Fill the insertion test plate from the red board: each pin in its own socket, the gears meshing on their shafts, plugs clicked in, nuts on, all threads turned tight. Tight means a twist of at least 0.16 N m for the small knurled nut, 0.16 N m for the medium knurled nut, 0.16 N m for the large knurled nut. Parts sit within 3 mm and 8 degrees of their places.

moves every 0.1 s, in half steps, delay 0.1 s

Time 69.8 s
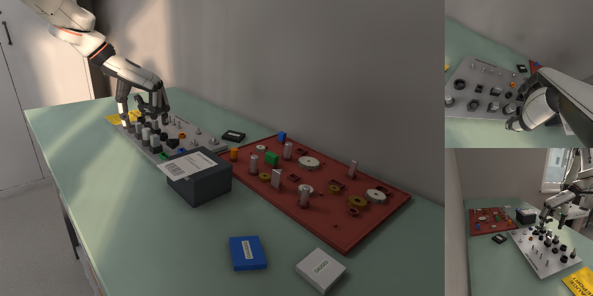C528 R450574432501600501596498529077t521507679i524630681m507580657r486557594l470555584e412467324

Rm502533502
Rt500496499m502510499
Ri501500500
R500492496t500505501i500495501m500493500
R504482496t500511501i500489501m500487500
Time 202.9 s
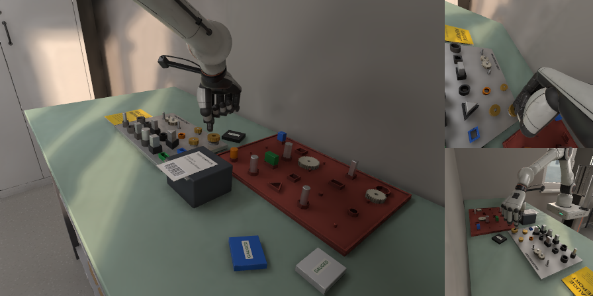C528 R498580438499600501528499596000t530562614i524568677m509562606r486557594l469555585e441475326

R508494492498530498500
R511494491500530498500
R511492491500528498500
R513494491498528498500
R511496491498528500500
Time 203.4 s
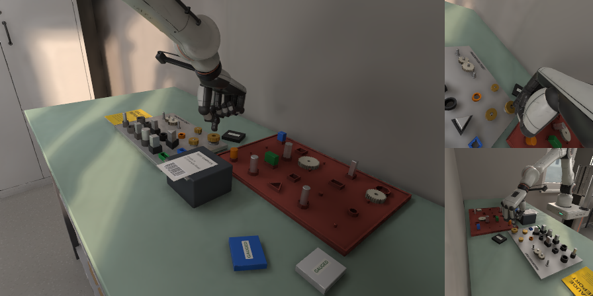C528 R500579437499600501551499586000t530562614i524568677m509562606r486557594l469555585e438474325

R511496491498530500500
R513496491498530498500
R512496493498532498500
R510496493498534498500
R508498492498534498500
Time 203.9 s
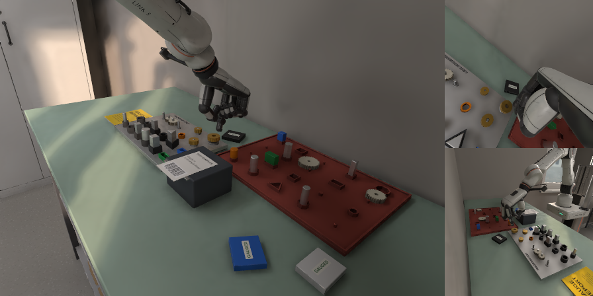C528 R504579435499600501573500568000t530562614i524568677m509562606r486557594l469555585e437474326

R508498492498536498500
R508498492498536498500
R510498493498536498500
R515500491498530498500
R515506489498524498500
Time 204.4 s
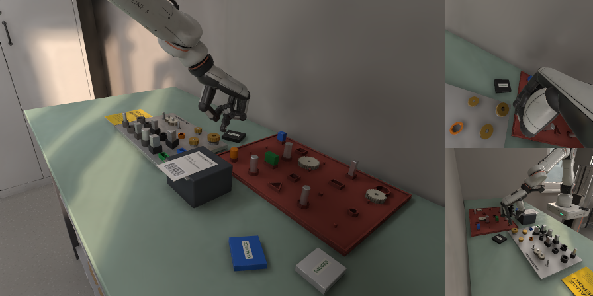C528 R507578433500600501592500540000t530562614i524568677m509562606r486557594l469555585e435476330

R517514487500514500500
R515522489
R509516490
R502506496
R500496498
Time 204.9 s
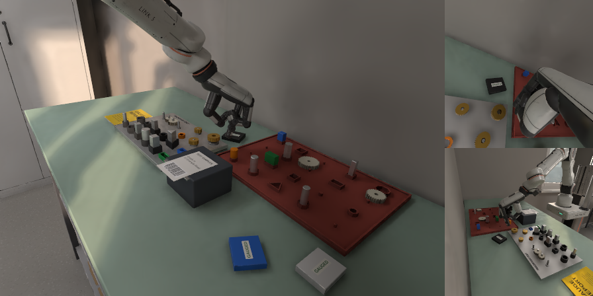C528 R510582431499600501596500529000t530562614i524568677m509562606r486557594l469555585e437478332

hold
hold
R498508496
R498516496
R498520496
R496516504
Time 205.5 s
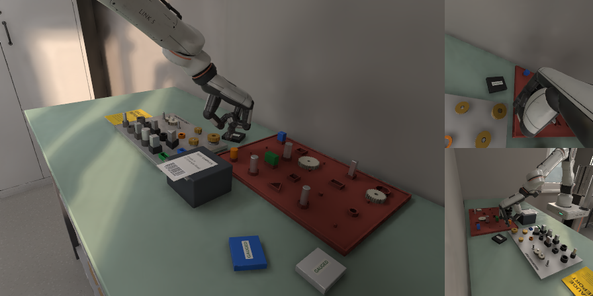C528 R510585431500600501596500530000t530562614i524568677m509562606r486557594l469555585e437479333

R484510541
R471502576500502498500
R471500556
R478498505
R485496445
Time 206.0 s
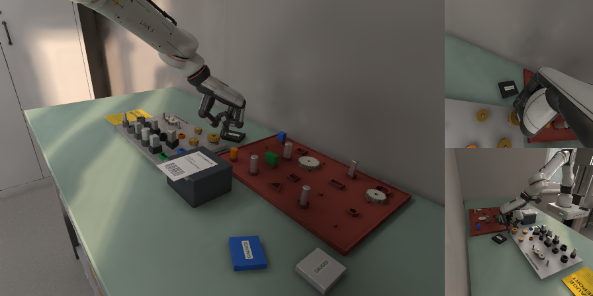C528 R505587442501600500596500529000t530562614i524568677m509562606r486557594l469555585e436485339

R489496415
R516498437500500502500i500497499
R541498488
R525500548i500498500
R489502578
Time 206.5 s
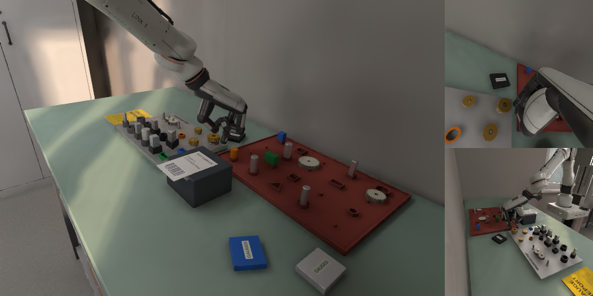C528 R509587432500600501596500529000t530562614i524570677m509562606r486557594l469555585e437481336

R473498554
R478496503
R483494445
R487496415
R516500435
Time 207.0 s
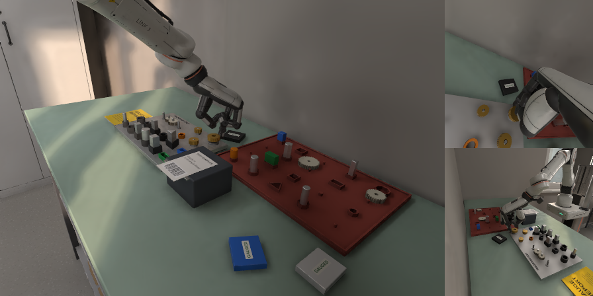C528 R504587435501600500596499529000t530562614i523574679m509562606r486557594l469555585e434478334

R541500490i501495498
R525500550i500501500
R489500578
R471496554i500502501
R476498503
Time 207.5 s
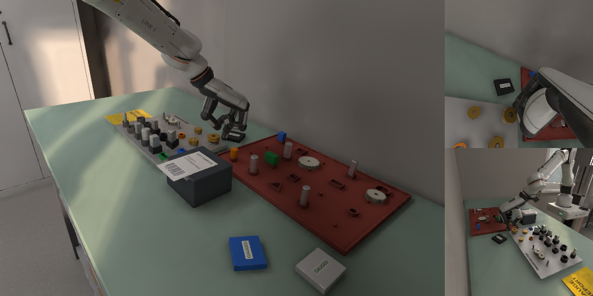C528 R506587442500600500596500529000t530562614i525565676m509562606r486557594l469555585e436486340

R483496445
R489496415i499502501
R516500435
R541500490i500495498
R525500550i500499500
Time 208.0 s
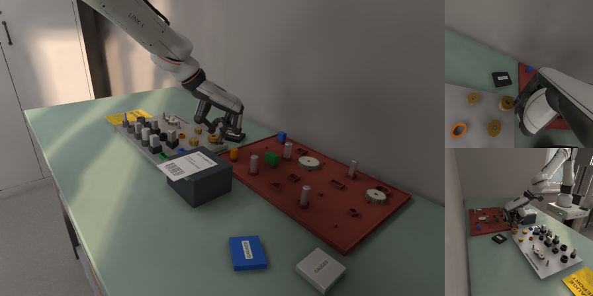C528 R505587430501600501596499529000t530562614i524568677m509562606r486557594l469555585e435477332

R487500577
R471496552
R478496503
R483496445
R487496415
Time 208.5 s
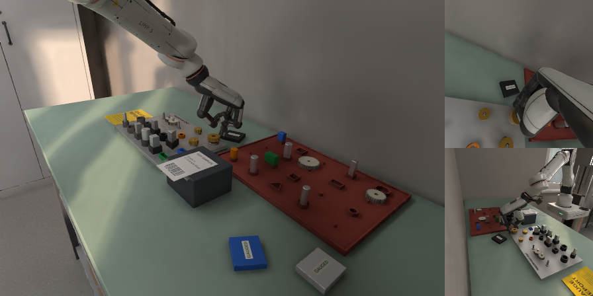C528 R505587440500600500596500529000t530562614i524569677m509562606r486557594l469555585e435482337

R516500437i501497499
R541500490i501496499
R525502548i500499500
R489500578
R471496554
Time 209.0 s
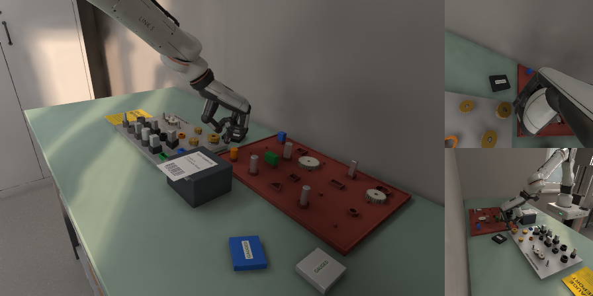C528 R509588435500600500596500529000t530562614i524569677m509562606r486557594l469555585e437482336

R476496503
R483496445
R489496417
R516500437
R541500490i501495499
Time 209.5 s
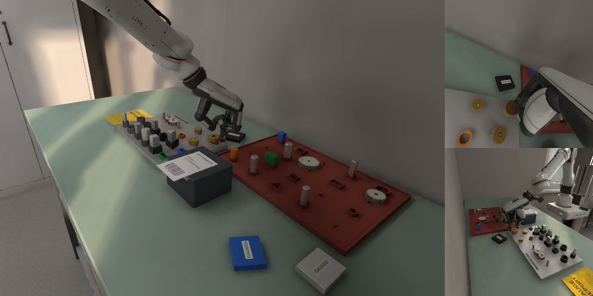C528 R504587433501600500596499529000t530562614i524572678m509562606r486557594l469555585e434479334

R525500548i500501500
R487500577
R471496554
R476496503i500499500
R483496445i500498500
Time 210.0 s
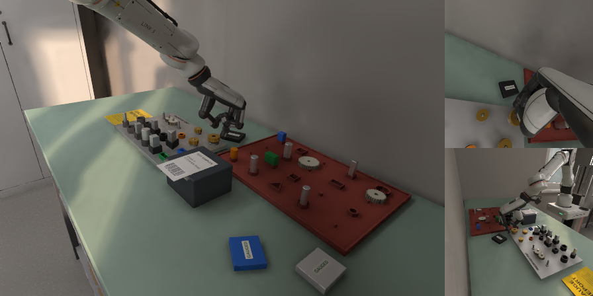C528 R506588442500600499596500529000t530562614i525568677m509562606r486557594l469555585e436486340

R487496415i500499500
R516500437
R541500490
R525500548
R489500578
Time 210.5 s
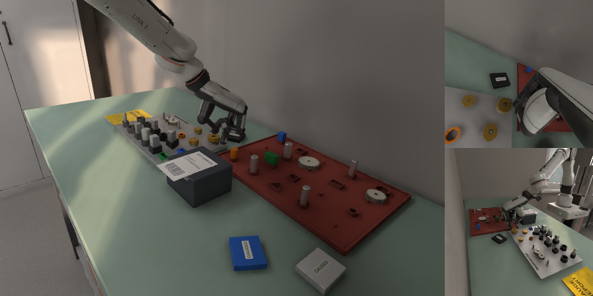C528 R509588433500600501596500529000t530562614i524567677m509562606r486557594l469555585e437482336

R471496554i500501500
R476496503
R483496445
R489496415i500499500
R516500437i501490497
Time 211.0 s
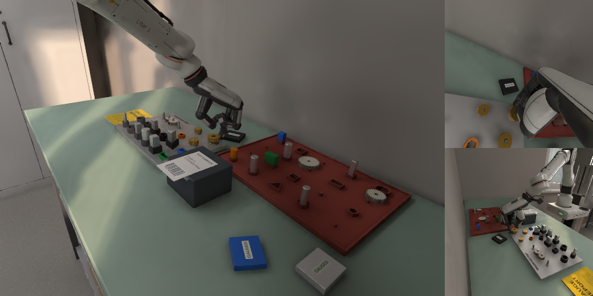C528 R504587435501600500596499529000t530562614i524575679m509562606r486557594l469555585e434479334

R541500490i501492498
R525500550i500501500
R489500578
R471498552i500502501
R478496503
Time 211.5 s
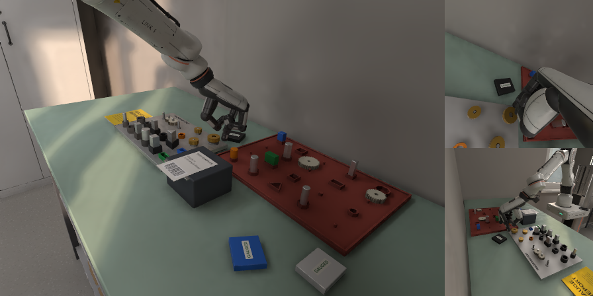C528 R506588442500600500596500529000t530562614i525565676m509562606r486557594l469555585e436486340

R483494447i499503501
R487496415
R516500435
R543500491i501494498
R527500550i500498500
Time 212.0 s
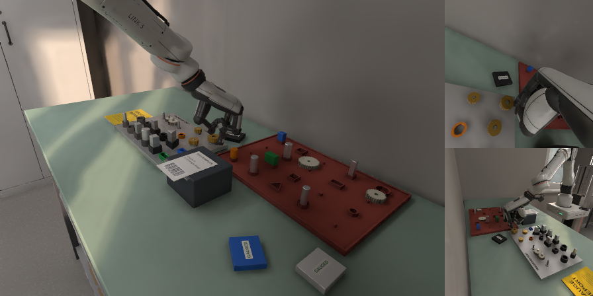C528 R507587430501600501596499529000t530562614i524569677m509562606r486557594l469555585e436479333

R487500577
R471498552
R476496503i500502501
R483496447
R487496417
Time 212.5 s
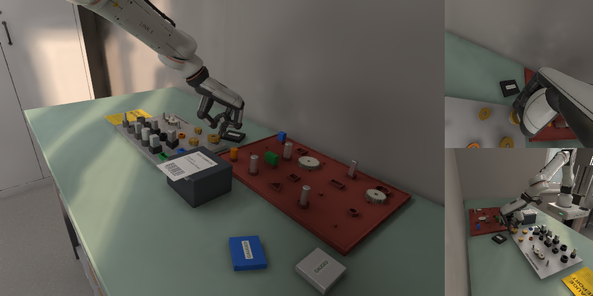C528 R505588440500600500596500529000t530562614i524569677m509562606r486557594l469555585e435482337

R516500437
R541500488i500495499
R527500548i500499500
R489500578
R471496552
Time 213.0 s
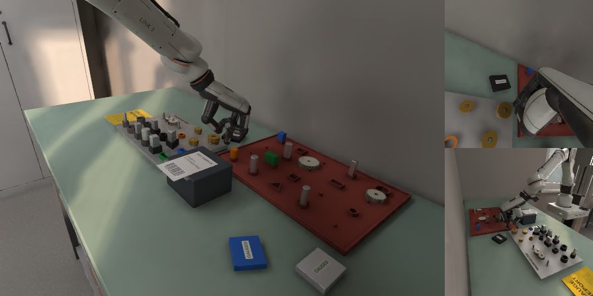C528 R508588437500600500596500529000t530562614i524568677m509562606r486557594l469555585e437485339

R477496511
R490496491
R496498494
hold
hold
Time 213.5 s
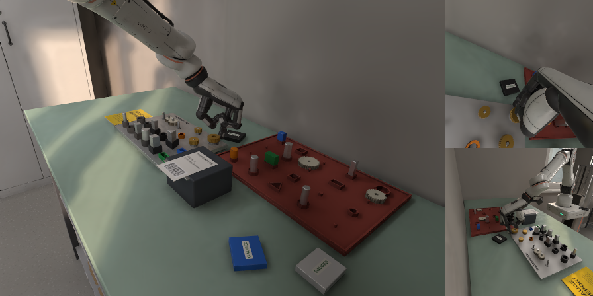C528 R505588441500600500596500529000t530562614i525568677m509562606r486557594l469555585e436485339

hold
hold
R493496453
R491496415
R516498433i500497499
R541500488i500496499
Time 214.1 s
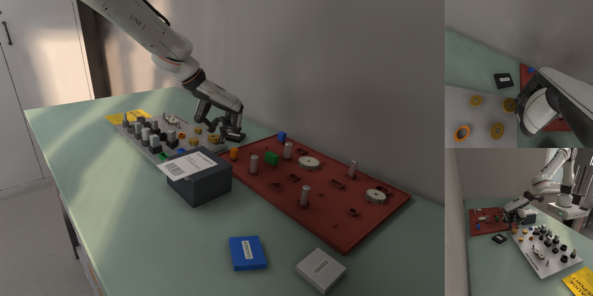C528 R505588430501600501596499529000t530562614i524569677m509562606r486557594l469555585e435478332

R525502548i500498500
R489500578
R471498554i500499500
R476496503i500499500
R483496445i500499500
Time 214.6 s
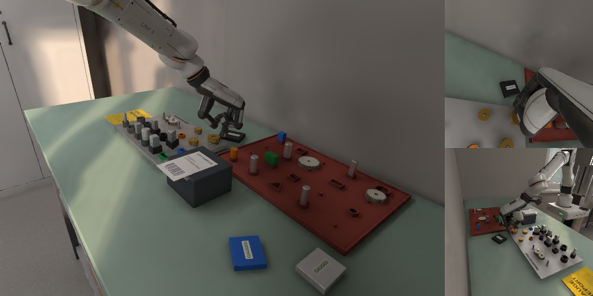C528 R505588442500600499596500529000t530562614i524568677m509562606r486557594l469555585e436486340

R489496415i500500501
R516500435i501495499
R541500490i501495498
R525502550i499500500
R489500580i500501500
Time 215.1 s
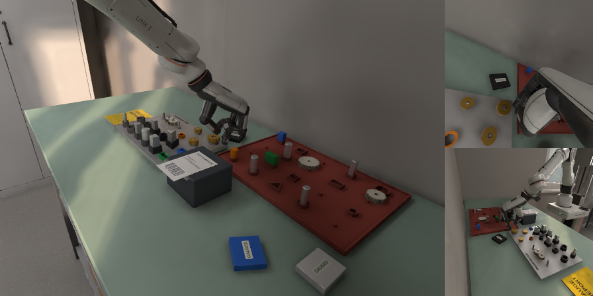C528 R509588433500600501596500529000t530562614i525567676m509562606r486557594l469555585e436479333

R471496552i500501500
R476496503
R483496445i500498500
R487496415i500497499
R516500437i501493498
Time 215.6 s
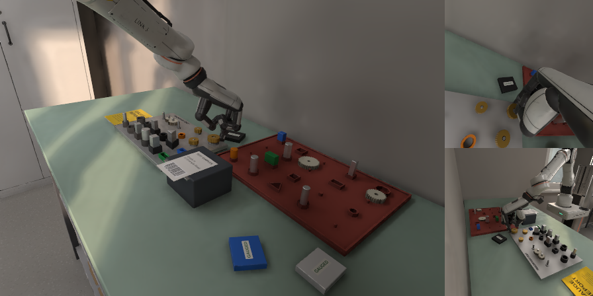C528 R504588436501600500596499529000t530562614i523574679m509562606r486557594l469555585e435482337

R541500488i501493498
R525500550i500501500
R489500578
R471498554i500502501
R476498501i500502501
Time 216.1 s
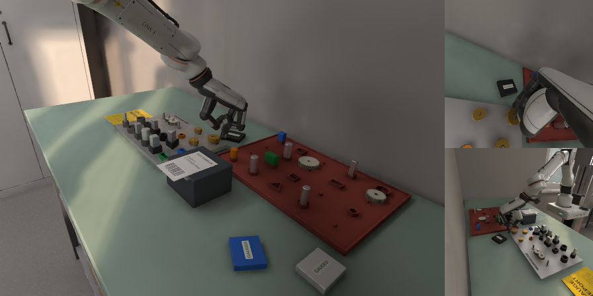C528 R507588442500600500596500529000t530562614i525565676m509562606r486557594l469555585e437485339

R483496445
R489496415i499502501
R516500437
R541498488i500494498
R525500550i500501500
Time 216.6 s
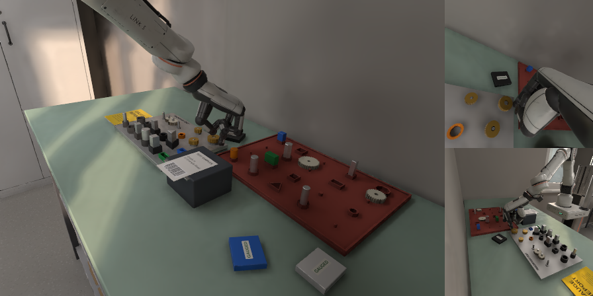C528 R506588430501600501596499529000t530562614i525567676m509562606r486557594l469555585e435478333

R489500580
R471498552
R476496501i500502501
R483496445
R489496415
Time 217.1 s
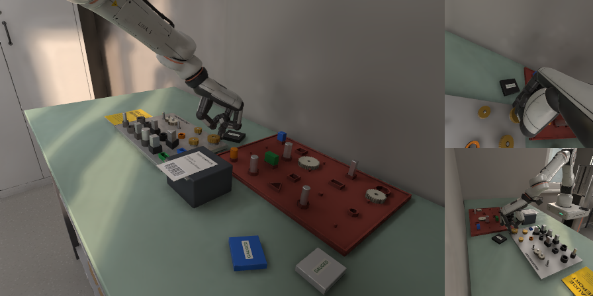C528 R505588440500600500596500529000t530562614i525568677m509562606r486557594l469555585e436485340

R516502437i500496499
R541500490i500495498
R525500550i499500500
R487500577i500501500
R471498554
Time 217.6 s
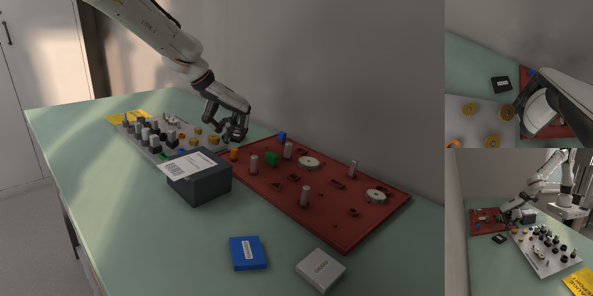C528 R507589440499600500596500529000t530562614i524568677m509562606r486557594l469555585e437485339

R476496503
R483494447
R489496415
R518500437i500501501
R541500490i500501500
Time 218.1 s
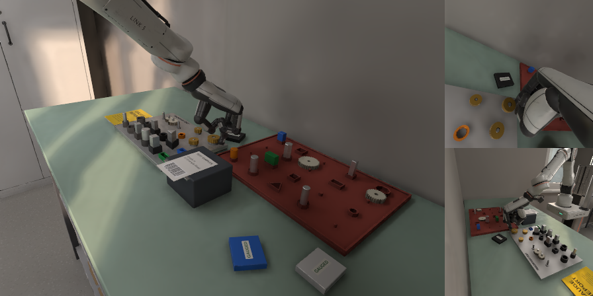C528 R505588430501600501596499529000t530562614i524571677m509562606r486557594l469555585e435478333

R523500549i501495499
R489500580i501494498
R471498552i500496499
R476498501
R483494445
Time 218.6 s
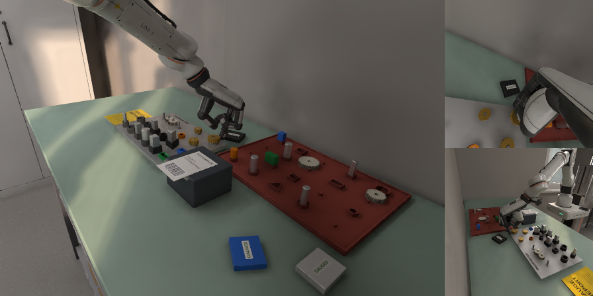C528 R505589442500600499596500529000t530562614i524568677m509562606r486557594l469555585e436486340

R489496417
R518500437
R543500481i501494498
R540500502i500499500
hold
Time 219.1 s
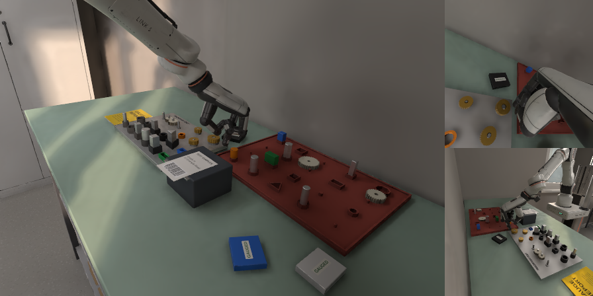C528 R510589431500600500596500529000t530562614i524568677m509562606r486557594l469555585e437480334

hold
R498494498
R498496502
R493496522
R486496541
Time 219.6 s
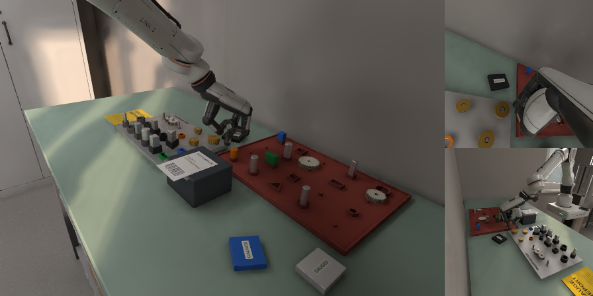C528 R510588433500600500596500529000t530562614i525566676m509562606r486557594l469555585e437481335

R481496551
R483496547
R486496527
R490496503
R491496489
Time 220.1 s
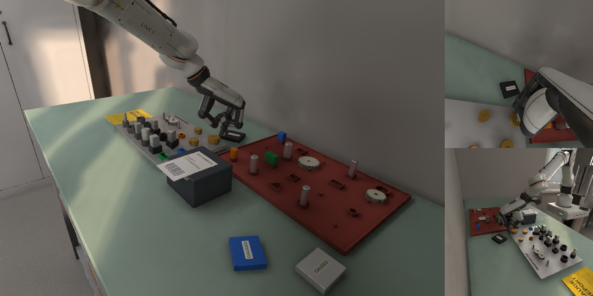C528 R506588443500600500596500529000t530562614i525566676m509562606r486557594l469555585e436486341

R491496485
R490498471
R491498453
R490500439
R489502441
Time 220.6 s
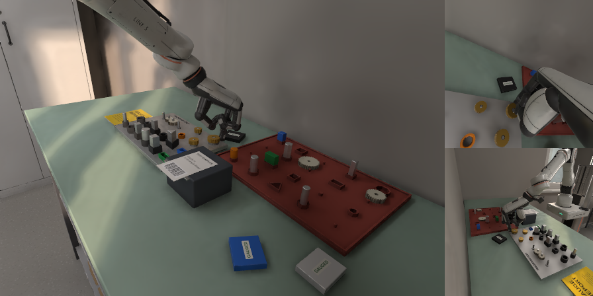C528 R504588434501600501596499529000t530562614i523574679m509562606r486557594l469555585e434479334

R504500468i501492498
R524498493i501495498
R536500502i500501500
R532498506
R513496523
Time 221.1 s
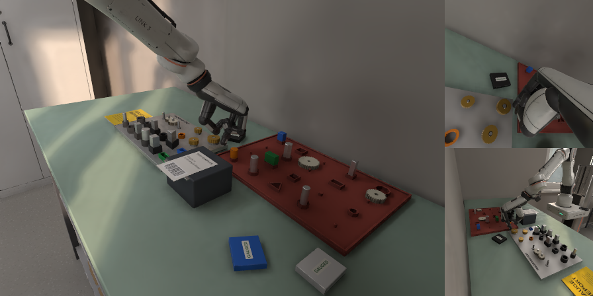C528 R508588431500600500596500529000t530562614i525567676m509562606r486557594l469555585e436479333

R492498542
R481498551
R483498547
R486498525
R490498503
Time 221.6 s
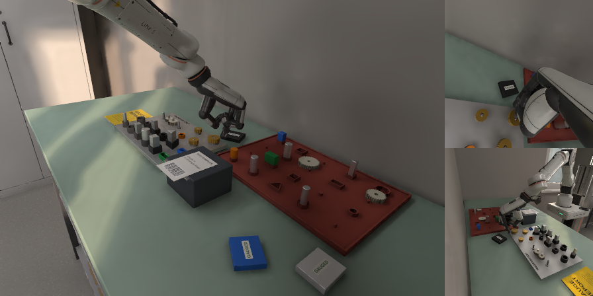C528 R506588443500600500596500529000t530562614i525568676m509562606r486557594l469555585e436486341

R492496492
R491496487
R490498471
R491498453
R492498439i499502501
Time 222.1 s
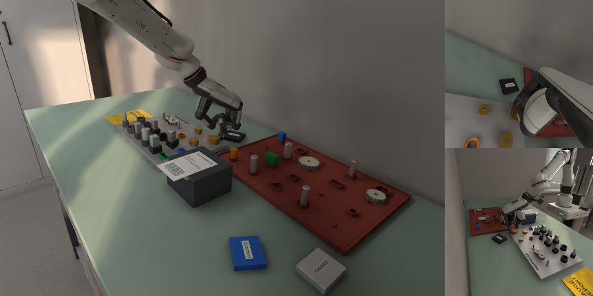C528 R504588439501600501596499529000t530562614i524573678m509562606r486557594l469555585e435483338

R491500443
R506500468i500496499
R527498492i501493498
R534500502i501495498
R532498508
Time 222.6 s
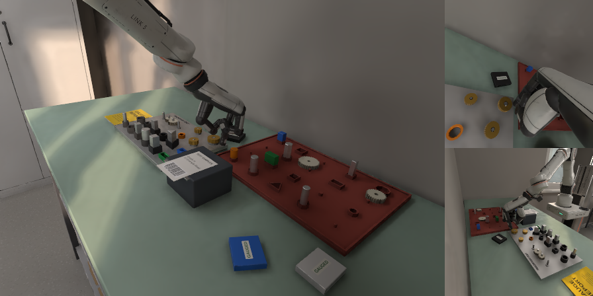C528 R507588431500600500596500529000t530562614i525567677m509562606r486557594l469555585e436479333

R513496523i500501500
R494498542i500502501
R481498551
R481498547
R484498527i499502501
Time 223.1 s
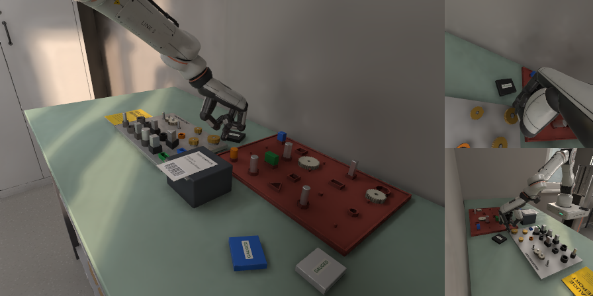C528 R507588440500600500596500529000t530562614i525566676m509562606r486557594l469555585e437484338

R490498503
R493496490
R491496485
R490498471
R491498453
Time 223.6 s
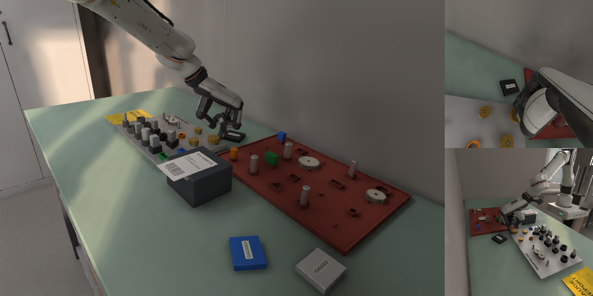C528 R504588441500600500596500529000t530562614i524569677m509562606r486557594l469555585e436485339

R491498441
R491500443i501497499
R506498466i501496499
R525498491i501495499
R536500504
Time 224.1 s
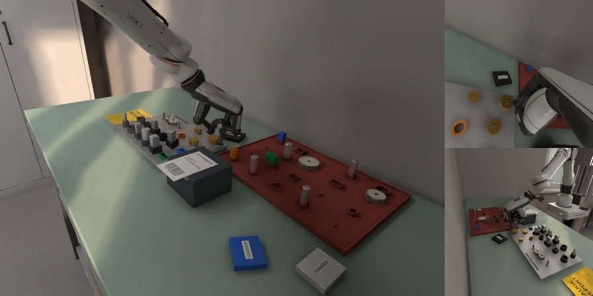C528 R505588430500600501596499529000t530562614i524571678m509562606r486557594l469555585e435478333

R532500508
R513496523
R492496540
R481498551
R483498547
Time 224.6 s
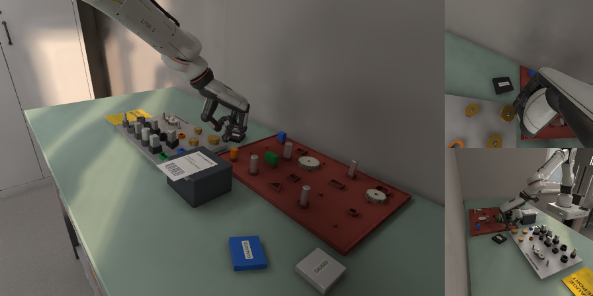C528 R508588437500600500596500529000t530562614i525568677m509562606r486557594l469555585e437482336

R486498527
R490496503
R490496491
R491496487
R492498469
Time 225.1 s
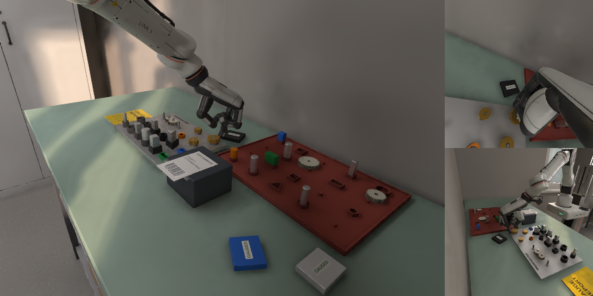C528 R505588442500600500596500529000t530562614i525568677m509562606r486557594l469555585e436485340

R491498451
R489498441
R491500445i501492498
R506500468i501490497
R525498491i500494498
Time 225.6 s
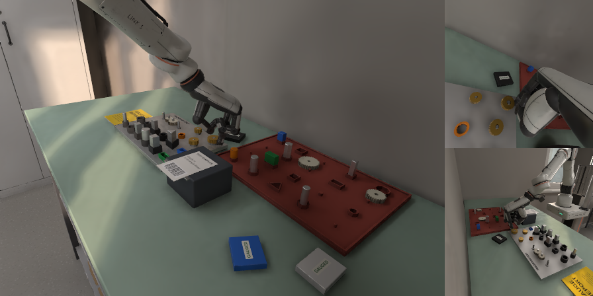C528 R504588430501600501596499529000t530562614i525567677m509562606r486557594l469555585e434477332

R536500502i500501500
R532498508
R513496523
R492496542
R481498551i499502501
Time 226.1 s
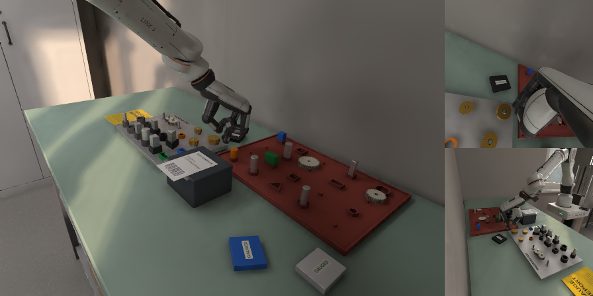C528 R509588434500600500596500529000t530562614i525565676m509562606r486557594l469555585e437481335

R483498547
R486498525i500503501
R490498503
R492496492
R491496485
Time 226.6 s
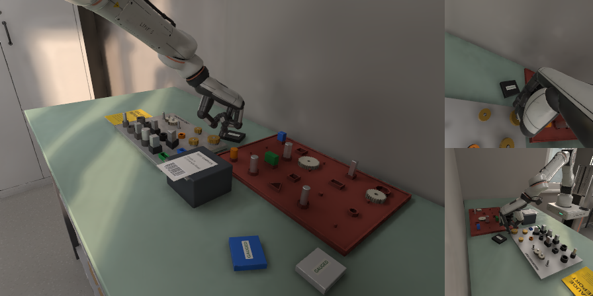C528 R505588442500600500596500529000t530562614i525568677m509562606r486557594l469555585e436486340

R490498469
R491498453
R491498443i500497499
R491500443i500496499
R506500466
